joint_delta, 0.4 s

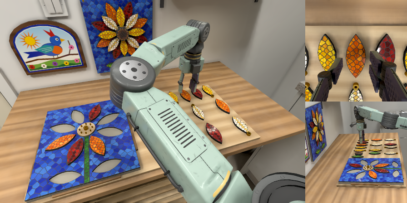R joints -28 108 89 85 72 92 -57, 765 -152 59, 0 0 -100, -1 -100 0, 48. Torso joints 579. Base. Camera 243 180 485, 72 -24 -65, -31 -95 1

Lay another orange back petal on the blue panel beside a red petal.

R498494505506506492498500 B500500500
